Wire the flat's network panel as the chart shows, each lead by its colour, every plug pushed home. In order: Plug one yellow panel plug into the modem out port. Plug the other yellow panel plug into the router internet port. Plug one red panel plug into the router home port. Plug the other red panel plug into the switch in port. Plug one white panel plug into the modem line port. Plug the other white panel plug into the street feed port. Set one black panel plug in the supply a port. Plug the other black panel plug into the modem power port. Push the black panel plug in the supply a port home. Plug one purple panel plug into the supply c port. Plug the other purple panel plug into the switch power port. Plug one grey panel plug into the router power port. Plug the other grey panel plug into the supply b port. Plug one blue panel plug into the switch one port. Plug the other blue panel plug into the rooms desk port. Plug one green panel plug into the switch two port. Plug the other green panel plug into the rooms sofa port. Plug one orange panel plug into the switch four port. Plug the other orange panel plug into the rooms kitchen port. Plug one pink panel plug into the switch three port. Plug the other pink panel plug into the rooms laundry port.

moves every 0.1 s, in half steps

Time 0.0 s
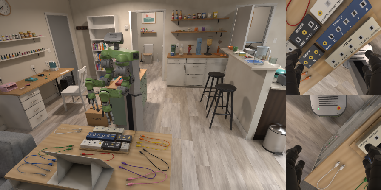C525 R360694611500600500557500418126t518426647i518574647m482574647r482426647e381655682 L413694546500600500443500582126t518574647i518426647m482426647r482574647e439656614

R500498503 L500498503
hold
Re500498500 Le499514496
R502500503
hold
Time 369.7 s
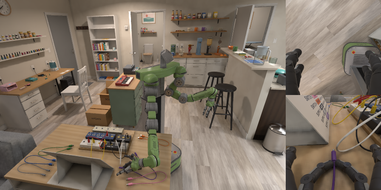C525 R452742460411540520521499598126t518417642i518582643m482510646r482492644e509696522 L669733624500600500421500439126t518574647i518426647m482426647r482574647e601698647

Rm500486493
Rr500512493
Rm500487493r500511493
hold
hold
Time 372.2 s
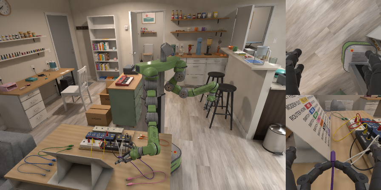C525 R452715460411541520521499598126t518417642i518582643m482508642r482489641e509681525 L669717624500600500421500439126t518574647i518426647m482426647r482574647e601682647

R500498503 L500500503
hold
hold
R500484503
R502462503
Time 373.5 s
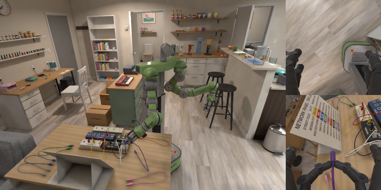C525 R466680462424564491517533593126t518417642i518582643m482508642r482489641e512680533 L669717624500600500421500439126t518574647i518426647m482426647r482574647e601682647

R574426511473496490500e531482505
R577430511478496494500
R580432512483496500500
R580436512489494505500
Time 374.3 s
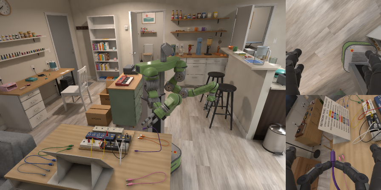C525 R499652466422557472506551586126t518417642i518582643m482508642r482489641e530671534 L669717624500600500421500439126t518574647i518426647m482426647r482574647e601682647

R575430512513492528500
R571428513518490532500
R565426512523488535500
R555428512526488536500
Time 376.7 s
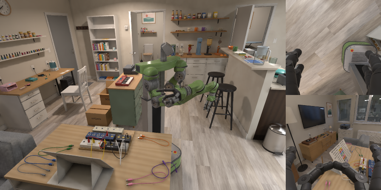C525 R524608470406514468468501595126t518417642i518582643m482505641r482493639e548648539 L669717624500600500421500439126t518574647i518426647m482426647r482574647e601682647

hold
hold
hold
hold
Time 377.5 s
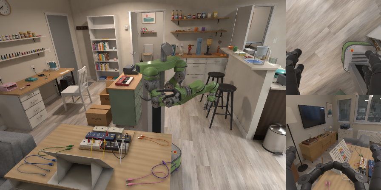C525 R524609470406514468468501595126t518417642i518582643m482505641r482493639e548648539 L669717624500600500421500439126t518574647i518426647m482426647r482574647e601682647

hold
hold
hold
hold
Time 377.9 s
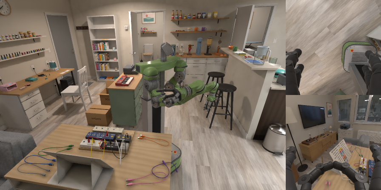C525 R524609470406514468468501595126t518417642i518582643m482505641r482493639e548648539 L669717624500600500421500439126t518574647i518426647m482426647r482574647e601682647

hold
hold
hold
hold
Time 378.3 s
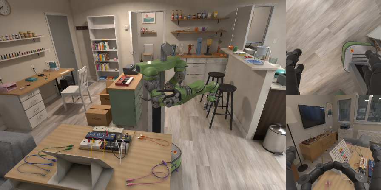C525 R524609470406514468468501595126t518417642i518582643m482505641r482493639e548648539 L669717624500600500421500439126t518574647i518426647m482426647r482574647e601682647

hold
hold
hold
hold
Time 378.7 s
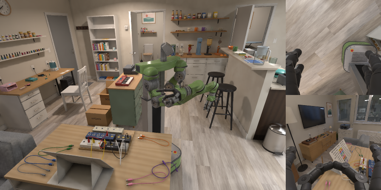C525 R524609470406514468468501595126t518417642i518582643m482505641r482493639e548648539 L669717624500600500421500439126t518574647i518426647m482426647r482574647e601682647

hold
hold
hold
Rm500494498r500507498
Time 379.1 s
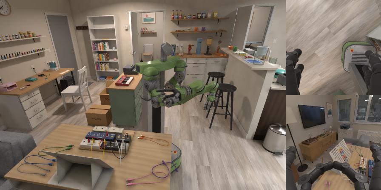C525 R524609470406514468468501595126t518417642i518582643m482505641r482493639e548648539 L669717624500600500421500439126t518574647i518426647m482426647r482574647e601682647

Rm500513506r500490507
Rr500489507
hold
hold
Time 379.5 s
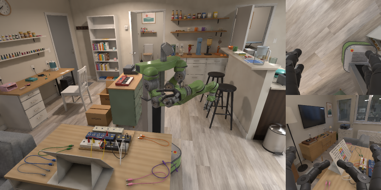C525 R524609470406514468468501595126t518417642i518582643m482516646r482484646e548648539 L669717624500600500421500439126t518574647i518426647m482426647r482574647e601682647

hold
Rm500501500
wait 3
B504501500
B514503500
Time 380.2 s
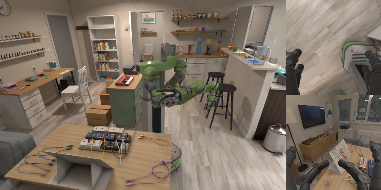C525 R525608470406514468468501595126t518417642i518582643m482518646r482482646e548648538 L669717624500600500421500439126t518574647i518426647m482426647r482574647e601682647

B526507500
B535509500
B536509500
B529507500
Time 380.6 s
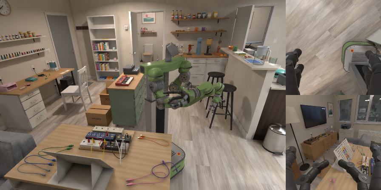C525 R537609460406513468468500595126t518417642i518582643m482518646r482482646e558648530 L681717614500600500421500439126t518574647i518426647m482426647r482574647e611682639

B514504500
hold
hold
R484494512
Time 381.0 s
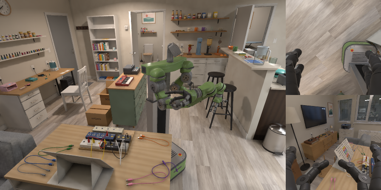C525 R536608461406514468468501595126t518417642i518582643m482518646r482482646e561648529 L681716615500600500421500439126t518574647i518426647m482426647r482574647e614682637

hold
hold
hold
hold
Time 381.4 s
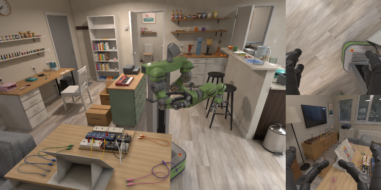C525 R539609459406513468468500595126t518417642i518582643m482518646r482482646e561648528 L683717613500600500421500439126t518574647i518426647m482426647r482574647e614682637

hold
hold
hold
R500510500494500495500
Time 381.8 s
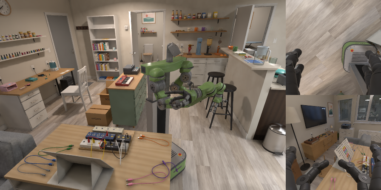C525 R537608460406514468468501595126t518417642i518582643m482518646r482482646e561648528 L682717614500600500421500439126t518574647i518426647m482426647r482574647e614682637

R502520499486500490500
R499532498474500481500
R497542500463502470500
R497560500454506459500
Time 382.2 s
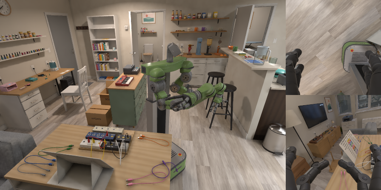C525 R538616459409522465471526592126t518417642i518582643m482518646r482482646e561652529 L682717614500600500421500439126t518574647i518426647m482426647r482574647e614682637

R501580494447508454500
R505596489448514451500
R509606489448518448500
R513614488448522448500
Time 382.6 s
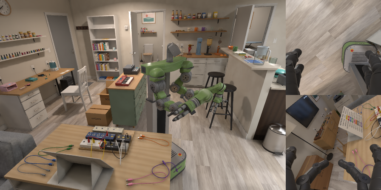C525 R540637457416539462495564577126t518417642i518582643m482518646r482482646e559661529 L682717614500600500421500439126t518574647i518426647m482426647r482574647e614682637

R516618488449526450500
R519620492452532451500
R522622496454534449500
R526622499455538451500
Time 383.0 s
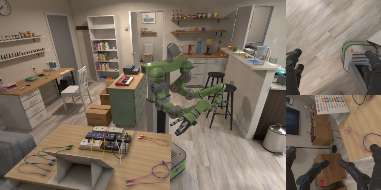C525 R545663455424554464535580548126t518417642i518582643m482518646r482482646e557670531 L682717614500600500421500439126t518574647i518426647m482426647r482574647e614682637

R528620502456540453500
R531620505459544453500
R533618508460548455500
R534612513463552458500
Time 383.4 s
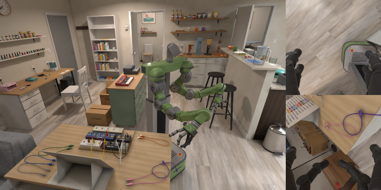C525 R552688456433567469568572509126t518417642i518582643m482518646r482482646e554675534 L682717614500600500421500439126t518574647i518426647m482426647r482574647e614682637

R536608516462554461500
R536600519463554462500
R535596522464558464500
R534590523467560467500
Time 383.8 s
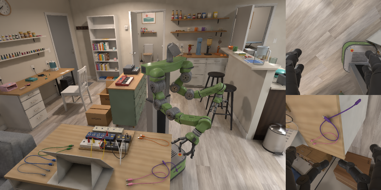C525 R559709460440577476578550462126t518417642i518582643m482518646r482482646e554678537 L682717614500600500421500439126t518574647i518426647m482426647r482574647e614682637

R534586523468562469500
R531582522470562472500
R528578522471564474500
R524572520473566475500
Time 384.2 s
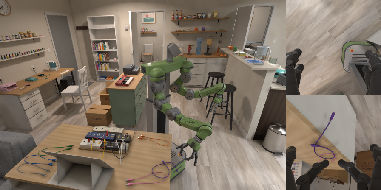C525 R566727465446583485559524423126t518417642i518582643m482518646r482482646e555679537 L682717614500600500421500439126t518574647i518426647m482426647r482574647e614682637

R520568518473566480500
R517562513477562482500
R511554509480556485500
R505546504483548490500
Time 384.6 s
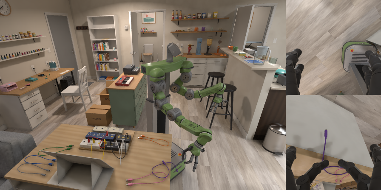C525 R569739467451587494522505403126t518417642i518582643m482518646r482482646e556679535 L682717614500600500421500439126t518574647i518426647m482426647r482574647e614682637

R502540503487538492500
R501534502491524494500
R501530502495512496500
R498518501499504498500
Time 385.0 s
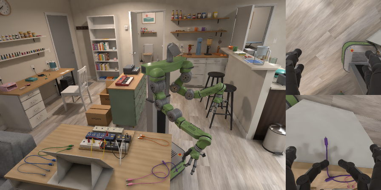C525 R570746467453588496507500400126t518417642i518582643m482518646r482482646e556679533 L682717614500600500421500439126t518574647i518426647m482426647r482574647e614682637

R498504501
hold
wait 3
R500498500
hold
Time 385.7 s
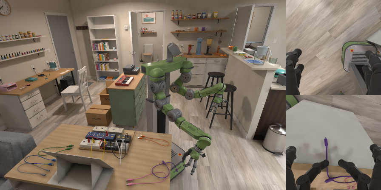C525 R570747467453588497507500400126t518417642i518582643m482518646r482482646e556679533 L682717614500600500421500439126t518574647i518426647m482426647r482574647e614682637

hold
hold
R496512505
R494528509
R489544515500500497500
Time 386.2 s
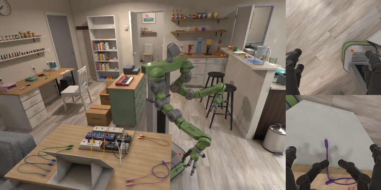C525 R570749468453588497507500400126t518417642i518582643m482518646r482482646e556681533 L682717614500600500421500439126t518574647i518426647m482426647r482574647e614682637

R488552518
R486558522500500497500
R488556521
R488554518499500496500
